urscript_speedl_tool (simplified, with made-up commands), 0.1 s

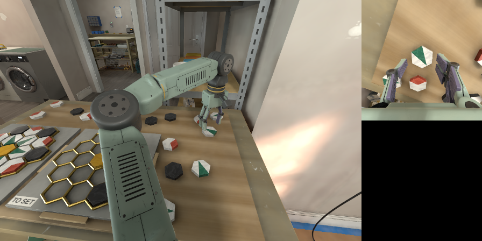R 130 365 511, 0 100 1, -91 0 -41, 68. Base. Head 8 35. Camera 432, 0 57 82, 100 0 0

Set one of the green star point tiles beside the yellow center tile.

speedl(in_tool([0.000, -0.001, 0.030, 0.00, 0.00, 0.00]), a=5)
rq_move(111)
set_base([0.000, 0.000, 0.00])
set_head([0.00, 0.00])
